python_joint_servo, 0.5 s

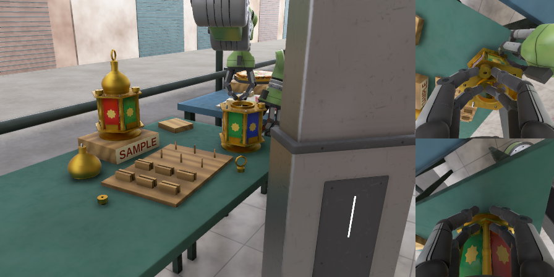R joints -15 -20 47 64 164 114 -43, 392 -18 42, -13 35 -93, -93 -36 0, 17, tips 19 -17 147, 18 17 147, -18 16 147, -18 -17 147. L joints -22 -30 87 45 127 139 -145, 405 64 163, -11 5 -99, -40 -92 0, 18, tips 19 17 147, 18 -17 147, -18 -10 144, -18 9 144. Torso joints 810. Base. Camera -697 400 422, 92 -19 -34, -20 -98 0
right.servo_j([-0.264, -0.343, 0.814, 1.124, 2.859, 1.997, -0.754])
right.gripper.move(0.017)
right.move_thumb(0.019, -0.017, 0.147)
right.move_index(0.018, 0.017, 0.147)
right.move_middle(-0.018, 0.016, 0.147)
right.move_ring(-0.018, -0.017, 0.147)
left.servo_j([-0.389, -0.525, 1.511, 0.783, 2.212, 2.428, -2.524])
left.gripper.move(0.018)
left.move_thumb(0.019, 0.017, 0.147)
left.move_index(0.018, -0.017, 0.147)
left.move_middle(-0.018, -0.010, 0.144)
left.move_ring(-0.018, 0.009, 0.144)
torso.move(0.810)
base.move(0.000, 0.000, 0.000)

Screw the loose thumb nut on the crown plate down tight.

right.servo_j([-0.268, -0.342, 0.803, 1.121, 2.862, 1.978, -0.745])
right.move_middle(-0.018, 0.022, 0.149)
right.move_ring(-0.018, -0.018, 0.147)
left.servo_j([-0.388, -0.521, 1.518, 0.777, 2.206, 2.437, -2.523])
left.gripper.move(0.022)
left.move_thumb(0.019, 0.020, 0.147)
left.move_index(0.018, -0.019, 0.147)
left.move_middle(-0.018, -0.012, 0.144)
left.move_ring(-0.018, 0.011, 0.144)
